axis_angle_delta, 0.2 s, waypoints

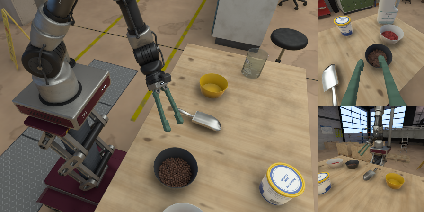R 520 -23 178, 53 -44 -72, -48 -86 18, 48. Camera 623 -498 811, -21 63 -75, 95 31 0

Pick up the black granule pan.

position: 1.5 0.5 -2.9; rotation: -0.11 0.15 0.98 8.7
